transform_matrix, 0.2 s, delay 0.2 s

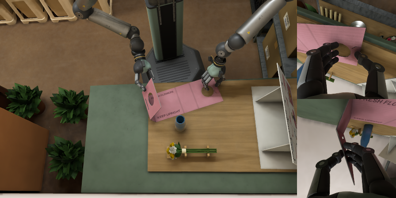R 454 -224 964, 97 -1 -25, -5 97 -24, 0, tips 0 -13 145, 23 1 143, 0 4 145, -23 8 146. L 483 122 861, 34 -25 -91, 5 97 -25, 41, tips 0 30 145, 23 -28 147, 0 -28 147, -23 -28 147. Base. Camera 980 -184 2176, -36 -3 -93, 21 97 -11
right matrix: -0.245 -0.055 0.968 0.454 -0.246 0.969 -0.007 -0.224 -0.938 -0.240 -0.251 0.964; gripper: 0.000; thumb: 0.000 -0.013 0.145; index: 0.023 0.001 0.143; middle: 0.000 0.004 0.145; ring: -0.023 0.008 0.146
left matrix: -0.940 0.047 0.338 0.483 -0.041 0.968 -0.249 0.122 -0.339 -0.248 -0.908 0.861; gripper: 0.041; thumb: 0.000 0.030 0.145; index: 0.023 -0.028 0.147; middle: 0.000 -0.028 0.147; ring: -0.023 -0.028 0.147
base: 0.000 0.000 0.000

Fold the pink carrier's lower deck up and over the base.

right matrix: -0.246 -0.064 0.967 0.454 -0.339 0.941 -0.024 -0.225 -0.908 -0.334 -0.253 0.961; thumb: 0.000 -0.004 0.141; index: 0.023 0.003 0.144; middle: 0.000 0.001 0.144; ring: -0.023 -0.001 0.142
left matrix: -0.941 0.049 0.334 0.483 -0.041 0.965 -0.258 0.119 -0.335 -0.257 -0.907 0.857; gripper: 0.038; thumb: 0.000 0.028 0.145
